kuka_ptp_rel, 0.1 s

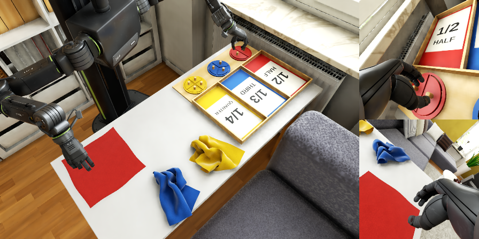R joints 98 120 -87 124 75 -67 29, 329 -523 133, 0 0 -100, 92 -39 0, 28, tips 12 19 104, 20 59 106, 5 59 106, -8 34 55, -18 32 50. L joints 110 63 -120 108 55 -69 86, 550 349 68, 2 0 -100, -85 -53 -2, 28, tips 12 -19 105, 20 -60 105, 5 -60 105, -9 -34 56, -18 -33 50. Torso joints 511. Base. Camera 835 -696 926, -32 49 -81, 87 48 -5

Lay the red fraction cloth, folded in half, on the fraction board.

R: PTP_REL {A1 -0.08, A2 -0.27, A3 0.03, A4 0.30, A5 -0.24, A6 -0.13, A7 0.61}
R: GRIP(28.0)
L: PTP_REL {A1 -0.03, A2 -0.04, A3 -0.01, A4 -0.08, A5 0.02, A6 0.04, A7 -0.02}
L: GRIP(27.3)
SET_base({forward -0.2, left -1.3, turn_left -0.06})
